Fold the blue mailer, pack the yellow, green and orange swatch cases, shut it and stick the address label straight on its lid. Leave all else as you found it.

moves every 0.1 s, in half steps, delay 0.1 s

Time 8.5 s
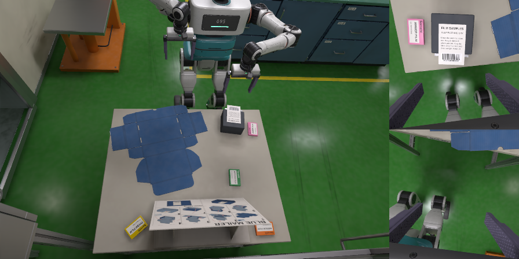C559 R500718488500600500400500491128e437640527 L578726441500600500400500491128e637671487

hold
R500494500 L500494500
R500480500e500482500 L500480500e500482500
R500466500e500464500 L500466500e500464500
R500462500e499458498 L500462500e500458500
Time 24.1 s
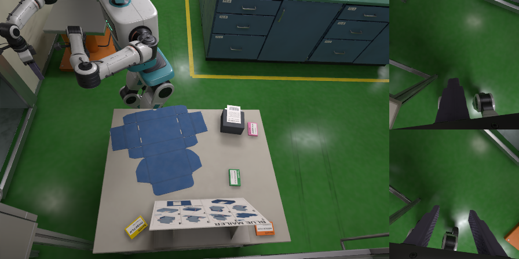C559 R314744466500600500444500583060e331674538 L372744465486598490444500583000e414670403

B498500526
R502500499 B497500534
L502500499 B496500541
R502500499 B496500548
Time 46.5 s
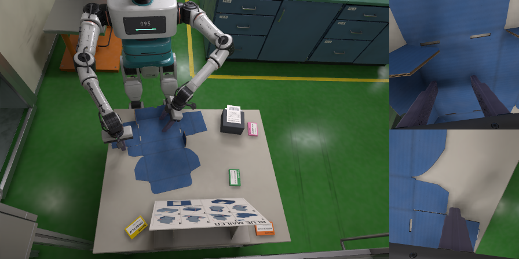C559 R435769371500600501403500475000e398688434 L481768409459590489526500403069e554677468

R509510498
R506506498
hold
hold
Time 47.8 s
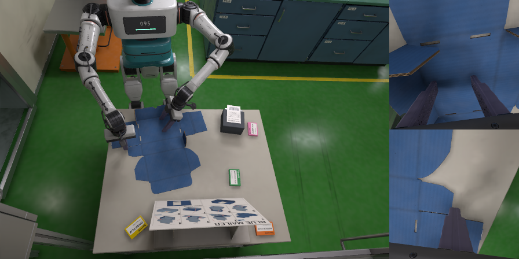C559 R439764372500600500403500475000e399684434 L481768409459590489526500403069e554677468

R512474499
R514478502
R521480501500500497500
R541488501497500480500
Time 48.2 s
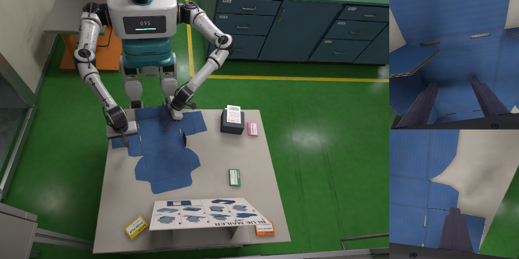C559 R441759372500600500403500475000e399682434 L481768409459590489526500403069e554677468

R560494502493500462500
R565500502491500453500
R568508503491500453500
R564520503494500469500
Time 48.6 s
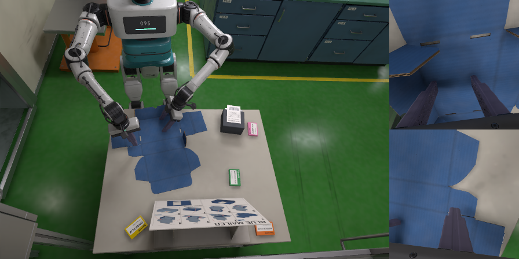C559 R454757373528596494407525474000e386684434 L481768409459590489526500403069e554677468

R559534504499500488500e523520500
R556546507500500497500e542516498
R546548507
R525532503
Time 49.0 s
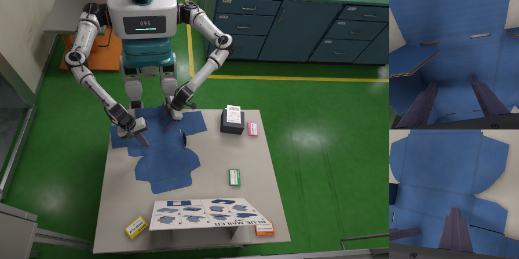C559 R467764375537593492410533473000e393689434 L481768409458590489526500403069e554677468

hold
R500504497
hold
hold
R496498495
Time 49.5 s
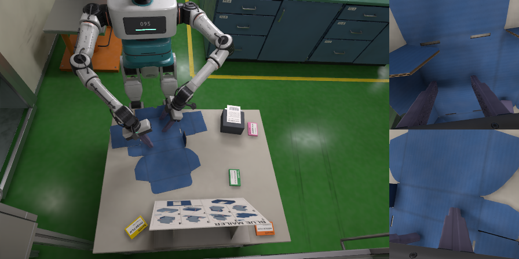C559 R469766376537593492410533473000e393690434 L481768409459590489526500403069e554677468

R474470493502500506500
R450440488504500512500
R441424490505500519500
R448428495506500523518
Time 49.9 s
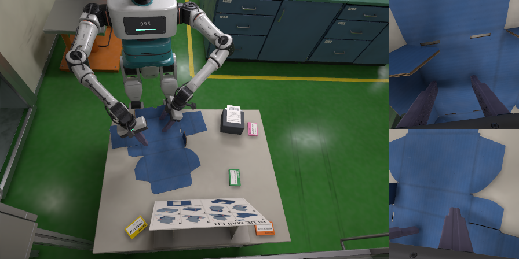C559 R462757374531595493408528474000e391685434 L481768409459590489526500403069e554677468

R471456489497500525500
R494488482488502524536
R504504479486502524500
R504504479487502523500e546484504
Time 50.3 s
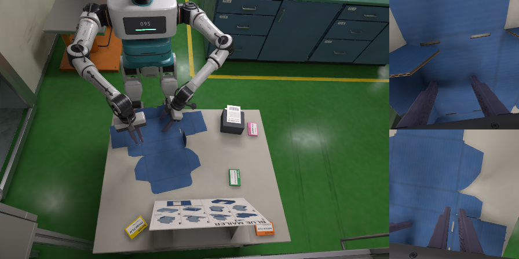C559 R457748372513598488404510474027e395677434 L481768409459590489526500403069e554677468

R503502485491502515500
hold
hold
hold
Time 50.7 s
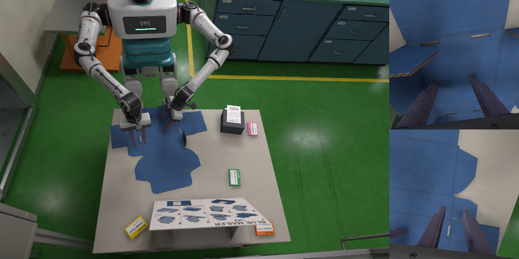C559 R457748370504598483403500475036e402675434 L481768409459590489526500403069e554677468

hold
hold
R500506497
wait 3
R460516491510500503473
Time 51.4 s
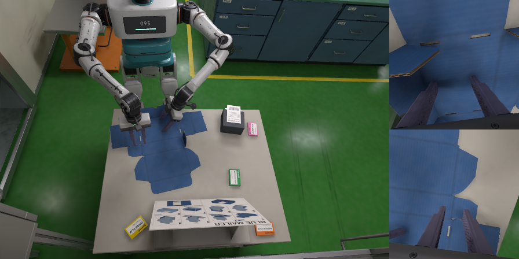C559 R457748370504598483403500475036e401675434 L481768409459590489526500403069e554677468

R419528484519498505464
R408540483521498504500
R420554486518498504500
R444572490512500506500
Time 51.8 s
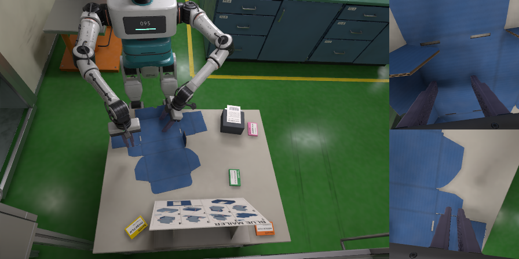C559 R441755368502600495404501474000e400682434 L481768409459590489526500403069e554677468

R472584494507500505500
R491566495
R500538497500500500500
R507518499
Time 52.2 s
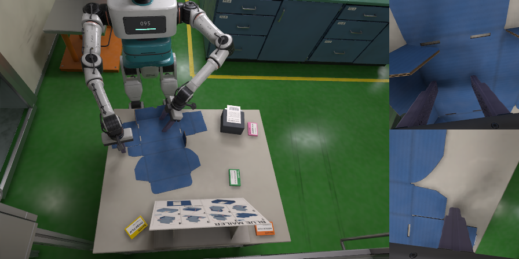C559 R435768367500600500404500474000e405689435 L481768409459590489526500403069e554677468

R512508499
R517508499
R518508501
R514508502
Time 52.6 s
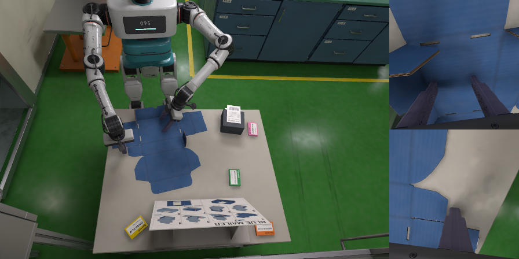C559 R436769368499600499404499474000e407690435 L481768409459590489526500403069e554677468

hold
hold
R510508500
R510506500
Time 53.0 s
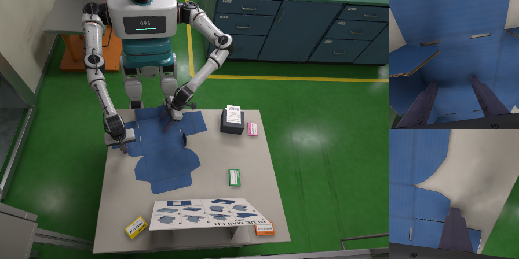C559 R437769368499600499404499474000e407690435 L481768409459590489526500403069e554677468

R511494501
R513482500
R516472500
R517470502
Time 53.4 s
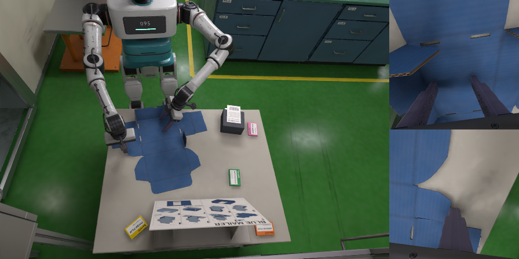C559 R437767368499600499403499474000e406689435 L481768409459590489526500403069e554677468

R520472502
R524474504e503480498
R527476505e507476499
R529480505502500496500
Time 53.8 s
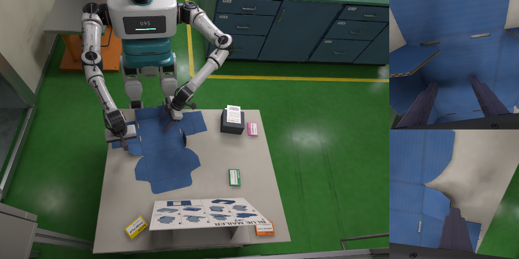C559 R440760369499600499403499474000e406684435 L481768409459590489526500403069e554677468

R540488509498500481500
R551494516495498468500
R542504515497498474500
R515502503
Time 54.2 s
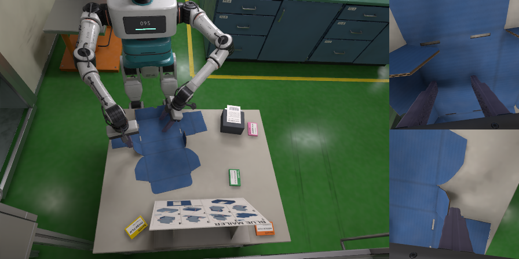C559 R447756371511599497404510473000e397681434 L481768409459590489526500403069e554677468

hold
hold
hold
hold
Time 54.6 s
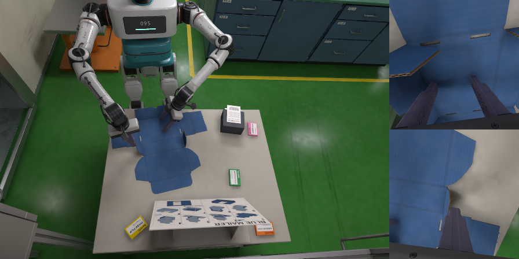C559 R449756372515599497405514473000e394681434 L481768409459590489526500403069e554677468

R524506499498500484500
R548506503494500469500
R554510504495500468500
R552516502496500475500
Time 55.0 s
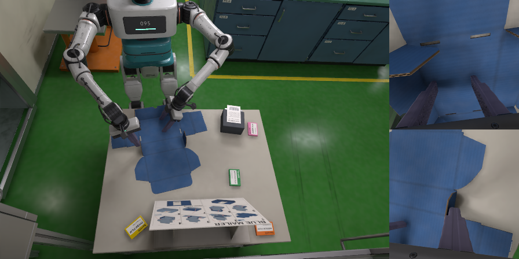C559 R457757373532595493408529473000e388684434 L481768409459590489526500403069e554677468

R549528505497500487500
R545536505
R542540505
R536540504
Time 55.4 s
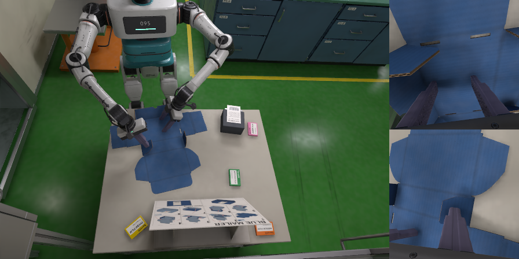C559 R466762374537592492410534472000e390688434 L481768409459590489526500403069e554677468

R521526504
hold
R502506499502500499500
hold
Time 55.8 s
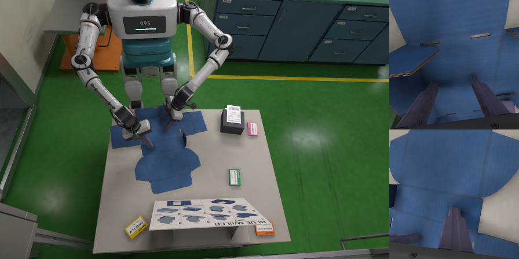C559 R469766375537593492410533472000e394691434 L481768409459590489526500403069e554677468

R502506499
R498500497
R475472494502500506500e488472497
R449442487503500513500e482452496
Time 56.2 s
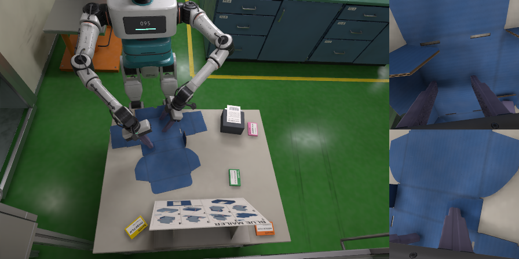C559 R467764375535593492409532472000e393689434 L481768409458590489526500403069e554677468

R439424487505500519500e490444497
R447428494506500523518e507448499
R471456489497500525500e526458500
R495488481488502524536
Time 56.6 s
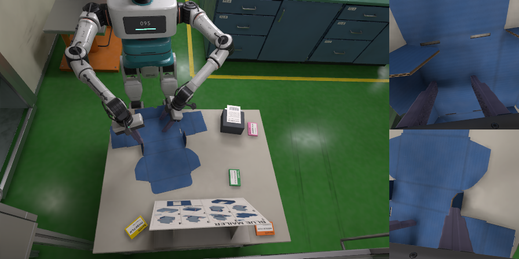C559 R457749373520598493405517473000e394677434 L481768409459590489526500403069e554677468

R504502479486502524500
R504502479487502523500
R503502485491502515500
hold
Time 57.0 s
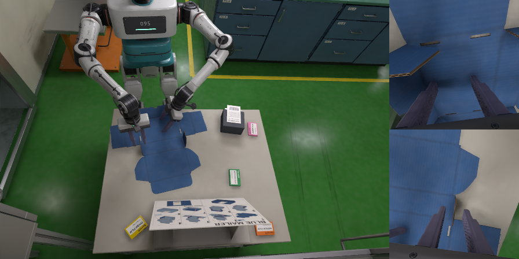C559 R458748370505599484404501473036e402675434 L481768409459590489526500403069e554677468

hold
hold
hold
hold
R499524496500500500497
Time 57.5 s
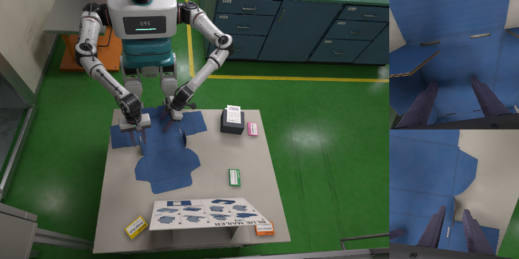C559 R458748369505598483404500474036e403675434 L481768409459590489526500403069e554677468

R501544494
R501552492
R502548493500502500500
R501530494500502500497
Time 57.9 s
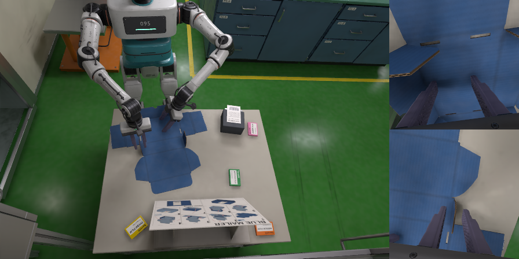C559 R458758369504598483403500474033e404681434 L481768409459590489526500403069e554677468

hold
hold
R500504497500500500497
hold
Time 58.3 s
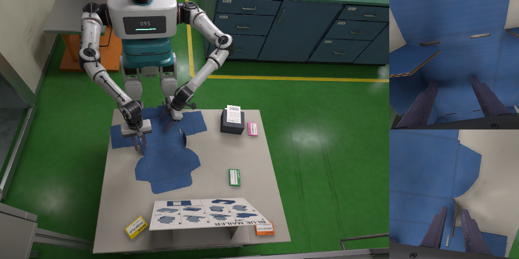C559 R458759368504598482403500474027e404681434 L481768409459590489526500403069e554677468

R500504497503500500497
hold
R500504497500500500497
hold
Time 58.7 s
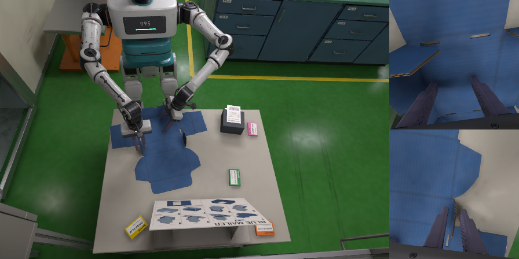C559 R458759369504598483403500475021e405681434 L481768409459590489526500403069e554677468

R499502496500500500497
hold
R500504497500500500497
hold
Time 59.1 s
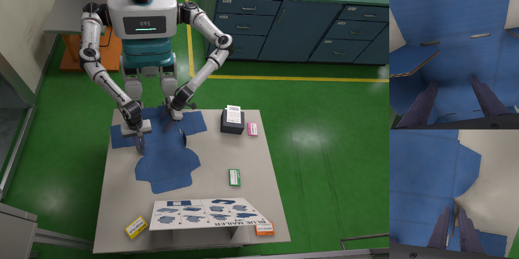C559 R458759368504598483403500475015e404681434 L481768409459590489526500403069e554677468

R500504497500500500497
hold
R500504497503500500497
hold
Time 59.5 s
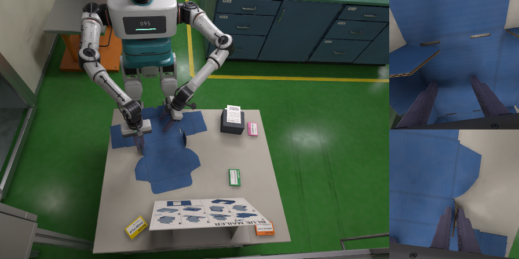C559 R457759368504598483403500475008e405681434 L481768409459590489526500403069e554677468

R500504497500500500497
hold
hold
hold
